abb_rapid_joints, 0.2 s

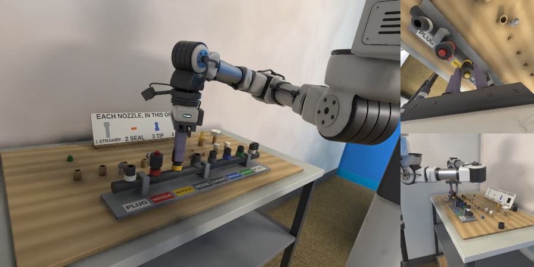R joints 32 90 -79 135 -82 98 -140, 514 192 103, 0 0 -100, 89 -45 0, 28. Torso joints 587. Base. Camera 76 496 312, 74 -61 -28, -60 -79 14
MoveAbsJ [32.1,89.7,-79.1,135.1,-82.4,97.8,-139.9], vmax, fine, tool0;
g_MoveTo 28.0;
Set_torso [586.6];
Set_base [0.0,0.0,0.0];

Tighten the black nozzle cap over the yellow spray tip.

MoveAbsJ [32.4,91.0,-79.6,135.0,-81.9,96.6,-121.8], vmax, fine, tool0;
g_MoveTo 21.0;
Set_base [-0.1,-0.1,0.0];
